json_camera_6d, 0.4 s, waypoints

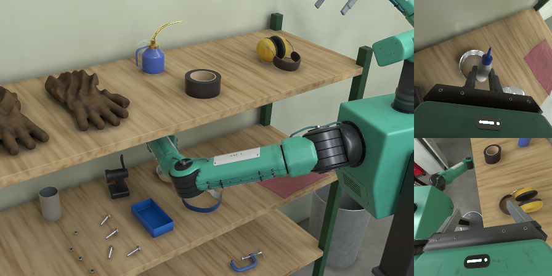R 431 -454 1706, -61 79 -5, -57 -38 73, 110. L -152 55 1968, 19 34 92, 98 -8 -18, 27. Camera 2085, 4 -86 -51
{"right": {"position": [0.431, -0.454, 1.706], "rotation": [-0.559, -0.474, -0.680, -0.565, -0.382, 0.731], "gripper": 0.110}, "left": {"position": [-0.152, 0.055, 1.968], "rotation": [-0.014, -0.937, 0.350, 0.981, -0.081, -0.175], "gripper": 0.027}}

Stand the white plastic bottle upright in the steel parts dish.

{"right": {"position": [0.431, -0.454, 1.706], "rotation": [-0.558, -0.475, -0.680, -0.565, -0.383, 0.731], "gripper": 0.110}, "left": {"position": [-0.147, 0.064, 2.015], "rotation": [0.154, -0.988, -0.019, 0.955, 0.154, -0.252], "gripper": 0.025}}
